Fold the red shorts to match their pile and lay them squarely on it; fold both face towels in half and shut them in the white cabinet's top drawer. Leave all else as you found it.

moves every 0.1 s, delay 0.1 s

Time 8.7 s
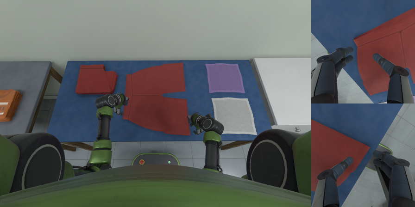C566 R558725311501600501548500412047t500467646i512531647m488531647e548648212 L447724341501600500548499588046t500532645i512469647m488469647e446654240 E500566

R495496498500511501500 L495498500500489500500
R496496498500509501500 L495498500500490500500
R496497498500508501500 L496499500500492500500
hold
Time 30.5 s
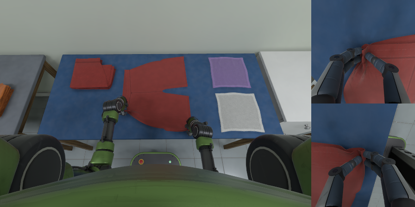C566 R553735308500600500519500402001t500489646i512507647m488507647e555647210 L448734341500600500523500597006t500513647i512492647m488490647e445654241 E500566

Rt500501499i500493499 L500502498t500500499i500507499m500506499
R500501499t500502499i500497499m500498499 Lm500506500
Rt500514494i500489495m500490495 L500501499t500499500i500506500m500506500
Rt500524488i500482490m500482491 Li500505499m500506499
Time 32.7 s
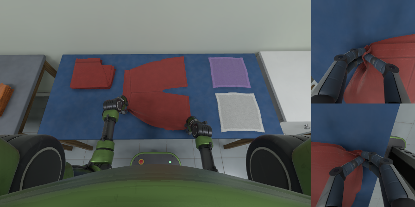C566 R553735309500600500520500402000t500493644i512503646m488502646e555648212 L448734342500600500523500597000t500511644i512498647m488496646e445655242 E500566

hold
hold
hold
L500502500
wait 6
R500500501 L500500500
R500498500 L500499499500499500500
R500496500 L501497498
R500494498 L501496497
R500492497 L501494496m500522487
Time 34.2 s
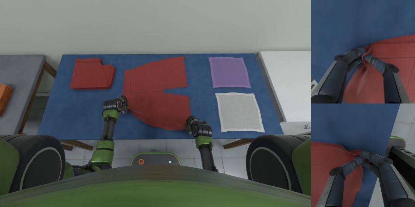C566 R553734309500600500520500402000t500493644i512503646m488502646e555647211 L448734341500600500522500597000t500510644i512498647m488496646e445654241 E500566

R500491495 L500492496
R500489494 L500491495
R500489494 L500491494
R501488494 L500491492
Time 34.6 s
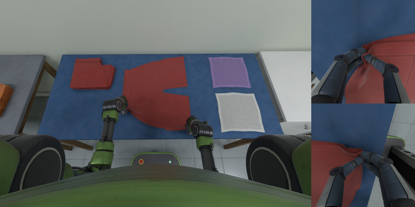C566 R553731307500600500520500402000t500493644i512503646m488502646e555646208 L449731340500600500522500598000t500510644i512498646m488497646e445654239 E500566

R501487493 L500492491
R500486491499500500500 L500491490
R500486490 L500491490
R500485490498499500500 L500491489
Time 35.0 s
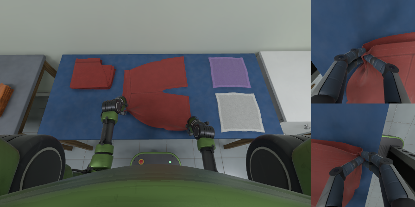C566 R553727305500600499519500402000t500493644i512503646m488502646e555645205 L449729337500600500522500598000t500510644i512498646m488497646e445654235 E500566

R500486489498498500500 L500492487500501500500
R500485489498498500500 L500491487
R500485488498498500500 L500492485
R500485487498499500500 L500491485
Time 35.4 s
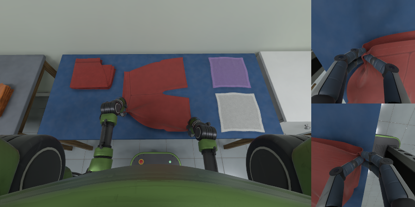C566 R553723302500600498521498402000t500493644i512503646m488502646e554644203 L449726334500600500523500597000t500510644i512498646m488497646e445654232 E500566

R500486486497499500500 L500492484500501500500
R500486486497498500500 L500492484
R500486486 L500493484
R500486486498498500500 L500494484
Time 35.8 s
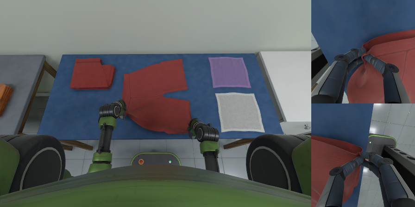C566 R553718298500600495523495403000t500493644i512503646m488502646e554642199 L449723329500600500524500597000t500510644i512498646m488497646e445652226 E500566

R500487486 L500494484
R500487487498499500500 L500495484500501500500
R500489486498499500500 L500495485
R500490488 L500496486
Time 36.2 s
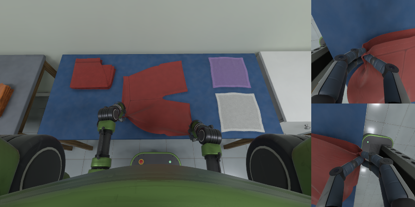C566 R553714294500600493524493403000t500493644i512503646m488502646e553640196 L449722324500600500524500597000t500510644i512498646m488497646e446651222 E500566

R500491489499499500500 L500496487
R500492490499499500500 L500497489
R501493491 L500498490
hold
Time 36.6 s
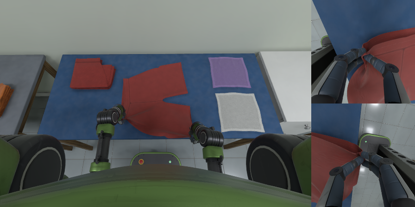C566 R553711290500600492525492404000t500493644i512503646m488502646e552637193 L449721320500600500525500597000t500510644i512498646m488497646e446650218 E500566

hold
hold
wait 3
R500496502 L499498500
R500492504 L499496501
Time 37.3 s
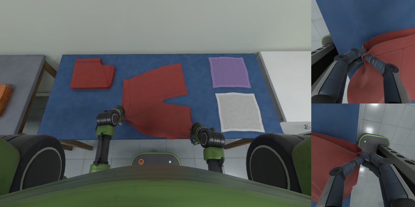C566 R553710289500600492526492404000t500493644i512503646m488502646e552637192 L449721319500600500525500597000t500510644i512498646m488497646e446650217 E500566

R500488508 L499493503
R501485511 L499492504500501500500
R501482514 L498490505
R501480517 L498490505
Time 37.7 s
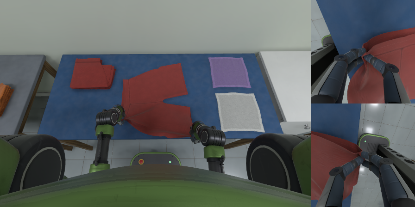C566 R553707291500600492526492404000t500493644i512503646m488502646e552638194 L449719320500600500525500597000t500510644i512498646m488497646e446650217 E500566

R501478519 L498489506
R501477522 L498489506
R501477523499499500500 L498489507
R501477525 L498490507
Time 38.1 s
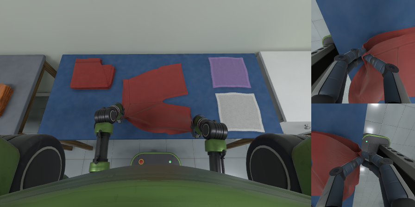C566 R554700298500600492526492404000t500493644i512503646m488502646e553642201 L448715322500600500526500597000t500510644i512498646m488497646e446650219 E500566

R501478527 L499490508
R501479529 L499490508
R501480530 L499491509
R501481530 L499492508
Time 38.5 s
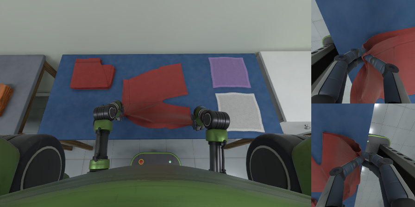C566 R554693307500600491527491404000t500493644i512503646m488502646e554648211 L448712324500600500526500597000t500510644i512498646m488497646e446651222 E500566

R500482530 L499493507
R500484529 L499493507
R500486527 L499494507
R500488525 L499495506
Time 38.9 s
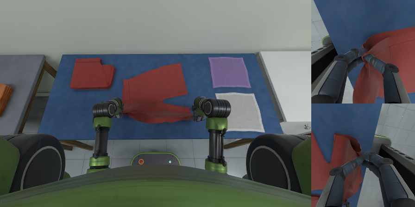C566 R554687317500600491527491404000t500493644i512503646m488502646e554651223 L447710327500600500526500597000t500510644i512498646m488497646e446652224 E500566

R500489522 L500496505
R500491518 L500497504
R500494511
L500498501
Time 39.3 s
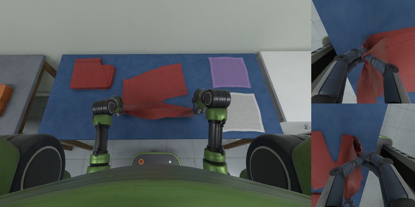C566 R554684324500600490526491404000t500493644i512503646m488502646e555653230 L447709329500600500526500597000t500510644i512498646m488497646e446652225 E500566

hold
hold
hold
hold
B504500500
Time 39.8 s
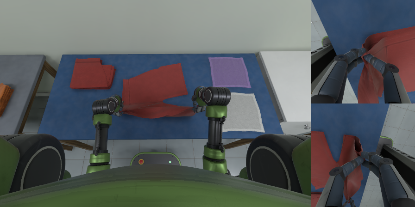C566 R554684325500600491526491404000t500493644i512503646m488502646e555653231 L447709329500600500526500597000t500510644i512498646m488497646e446652226 E500566

B513500500
B525500500
B537500500
B547500500
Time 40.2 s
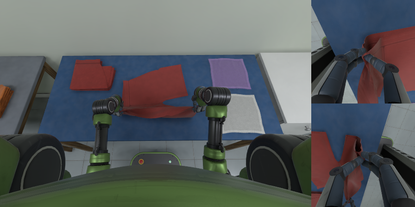C566 R554683326500600491526492404000t500493644i512503646m488502646e555653236 L447708330500600500526500597000t500510644i512498646m488497646e446652231 E500566

B554500500
B557500499
B556500499
B551500500
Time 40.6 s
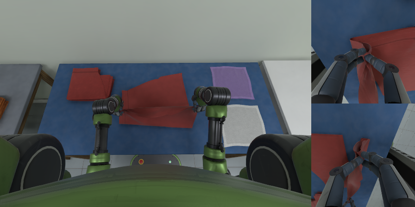C566 R554684325500600491526491404000t500493644i512503646m488502646e555653231 L447709329500600500526500597000t500510644i512498646m488497646e446652225 E500566

B544500500
B535500500
B524500500
B511500500
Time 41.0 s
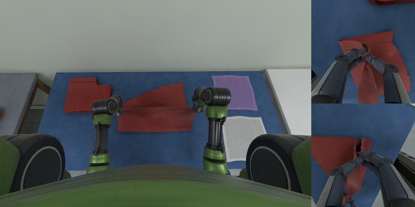C566 R554684324500600490526491404000t500493644i512503646m488502646e555653229 L447709328500600499526501597000t500510644i512498646m488497646e446652224 E500566

hold
hold
hold
hold
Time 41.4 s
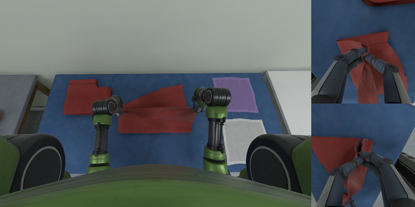C566 R554684324500600491526491404000t500493644i512503646m488502646e555653230 L447708328500600500526500597000t500510644i512498646m488497646e446652225 E500566

hold
hold
hold
hold
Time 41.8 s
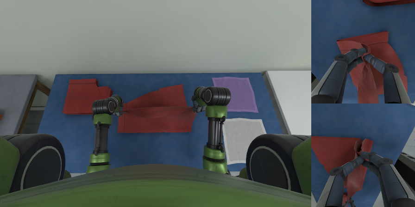C566 R554684325500600490526491404000t500493644i512503646m488502646e555653231 L447709329500600500526500597000t500510644i512498646m488497646e446652225 E500566

hold
hold
hold
R500500500
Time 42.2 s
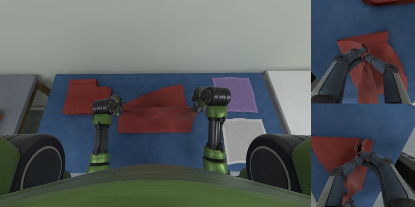C566 R554684325500600491526491404000t500493644i512503646m488502646e555653231 L447709329500600500526500597000t500510644i512498646m488497646e446652226 E500566

hold
hold
R500500504499500500500 L500500500499500500500
R500500510 L500500501498500500500
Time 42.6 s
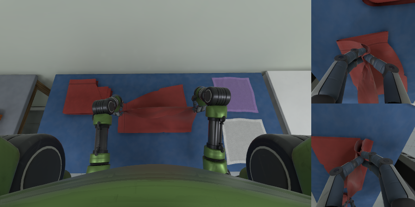C566 R554684325500600491526491404000t500493644i512503646m488502646e555653231 L447709329500600500526500597000t500510644i512498646m488497646e446652226 E500566

R499500517497500500500 L499501503497500500500
R499501521496500500500 L499502505496500500500
R499502525496500500500 L499503506495500500500
R499504527496500500500 L499503506494500500500
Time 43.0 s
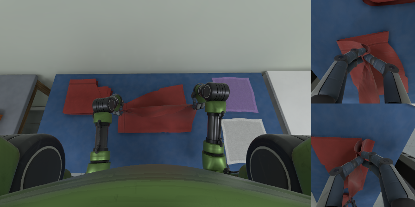C566 R554684329500599488527488404000t500493644i512503646m488502646e555654238 L447709330500600497526503597000t500510644i512498646m488497646e446653229 E500566

R498505530495500500500 L499503506493500500500
R498506532495500500500 L499503506493500500500
R498507533494500500500 L499504507493500500500
R498508534494500500500 L499505508492500500500
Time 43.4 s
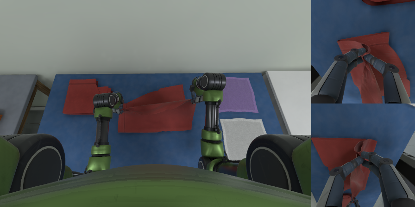C566 R553686340500598482527482405000t500493644i512503646m488502646e556654253 L447711332500599489526511596000t500510644i512498646m488497646e446654236 E500566

R498509535494500500500 L499506508491500500500
R498510535494500500500 L499505509491500500500
R498511534493500500500 L499506508491500500500
R498512533493500500500 L499506508491500500500t500475486
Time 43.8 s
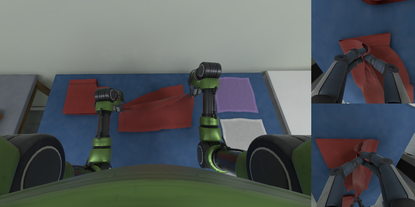C566 R553689351500597474527475407000t500493644i512503646m488502646e556652267 L447713335500598479526520594000t500510644i512498646m488497646e445655244 E500566

R498513531494501500500 L498507509491500500500
R497515530494501500500 L498507509491500500500
R497517529495500500500 L498508508491499500500
R497518528495500500500 L499508508491499500500
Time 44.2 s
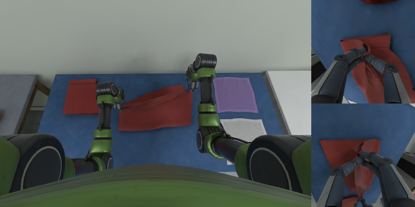C566 R552694361500594467526468409000t500493644i512503646m488502646e556649280 L446715337500595469526530592000t500510644i512498647m488497646e445654253 E500566

R497519526495500500500 L499508508491500500500
R497520525495500500500 L499507507492500500500
R496521523496500500500 L499508506492500500500
R496521521496500500500 L499508506493500500500
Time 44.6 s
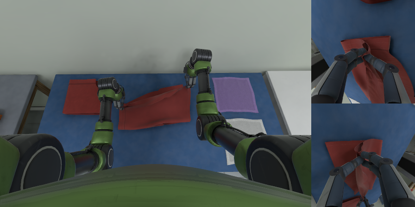C566 R551700369500592461526463411000t500493644i512503646m488502646e556645288 L446717339500592461526538589000t500510644i512498647m488497646e445654259 E500566

R497521518496500500500 L499507506493500500500
R497520516496500500500 L499506505493500500500
R498519514497500500500 L499506505494500500500
R498517512498500500500 L499506504495500500500
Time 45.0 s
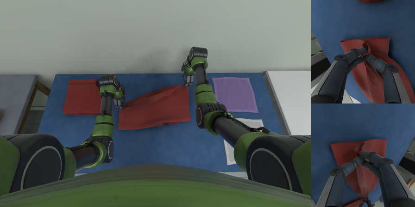C566 R550707375500590456526458413000t500493644i512503646m488502646e555639298 L445720341500588453525545585000t500510644i512498647m488497646e444652266 E500566

R498515510498500500500 L499505503495500500500
R498512508 L499504502
R499507505499500500500 L500502501
L500501500499500500500
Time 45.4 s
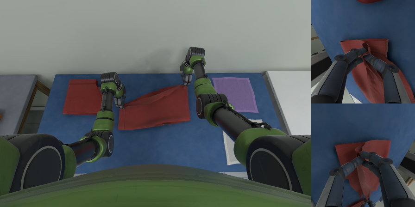C566 R549713379500588453526455415000t500493644i512503646m488502646e555632307 L445722343500585448526550583000t500510644i512498647m488497646e444651272 E500566

hold
hold
R500499499
hold
hold
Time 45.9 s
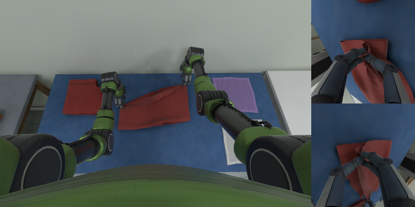C566 R549714380500588453526455415000t500493644i512503646m488502646e555632307 L445722343500585447526551582000t500510644i512498647m488497646e444651272 E500566

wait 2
R500498499
Re500504501 L500498499e500504502
Re500509499 Le500508501
Re500516498 Le500514500
Re500520497 Le500517500
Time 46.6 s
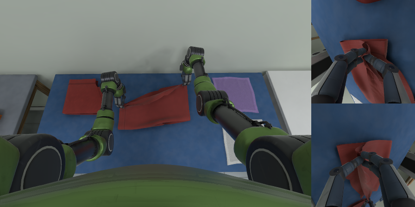C566 R549712380500588453526455415000t500493644i512503646m488502646e555633307 L445721343500585447526551582000t500510644i512498647m488497646e444652272 E500566

Re500523497 Le500520500
R500498498e500526497 Le500523501
Re500527498 Le500525501
Re500528499 Le500526502
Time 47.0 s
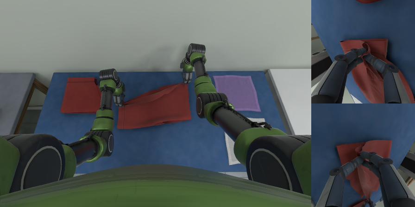C566 R549705380500588453526455415000t500493644i512503646m488502646e555635305 L445714343500585447526551582000t500510644i512498647m488497646e444652271 E500566

Re500527500 Le500527502
Re500527501 Le500527503
Re500526502 Le500527504
Re500525502 Le500526504
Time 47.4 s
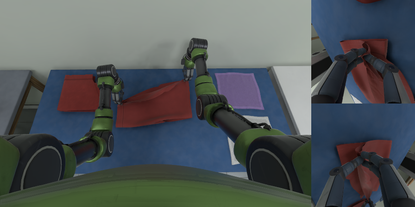C566 R549697380500588453526455415000t500493644i512503646m488502646e555636304 L445705343500585448526551582000t500510644i512498647m488497646e444652271 E500566

Re500522503 Le500523505
R500499499e500519503 L500500499e500520505
R500500499e500515504 Le500516505
Re500511503
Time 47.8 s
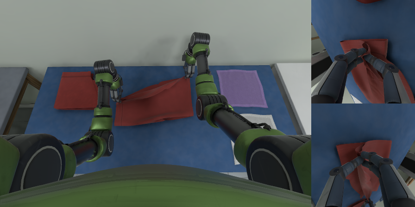C566 R549689380500588453526455415000t500493644i512503646m488502646e555635304 L445698343500585447526551582000t500510644i512498647m488497646e444652272 E500566

hold
hold
hold
hold
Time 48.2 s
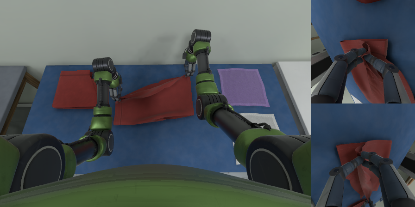C566 R549686380500588453526455415000t500493644i512503646m488502646e555635304 L445695343500585447526551582000t500510644i512498647m488497646e444651272 E500566

hold
R500502502501500500500 L500501500
R499505504502499500500 L500502501501500500500
R498509507503499500500 L500504502502500500500
R497512509504499500500 L500505503503500500500
R496514511504499500500 L500507503503500500500
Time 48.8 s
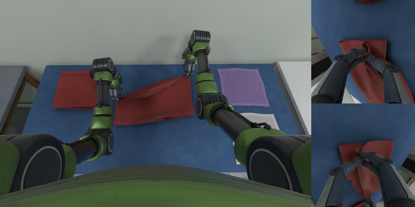C566 R548688381500589455527456414000t500493644i512503646m488502646e555634305 L445696344500586448526550583000t500510644i512498647m488497646e444651272 E500566

R496515512505498501500 L501508504503500500500
R496516512506498501500 L501508504504500500500
R496517511506498501500 L501508505504500500500
R495518509506498501500 L501509504504500500500
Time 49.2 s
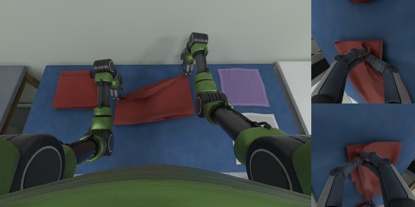C566 R547694386500592460529462412000t500493644i512503646m488502646e554633306 L445699345500588452526546585000t500510644i512498647m488497646e444651271 E500566

R495518508507497501500 L501509504504500500500
R495517507507497501500 L501509504504500500500
R496516506506497501500 L501508504504500501500
R497514505506498501500 L501508504504500501500
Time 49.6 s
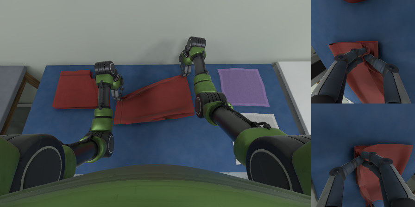C566 R545700389500594466532467411000t500493644i512503646m488502646e554633306 L446702347500589455526543586000t500510644i512498647m488497646e444651271 E500566

R497513504505498501500 L500507504504500500500
R497511502505498501500 L500506503
R498509501 L500504502502500500500
R498505500503499500500
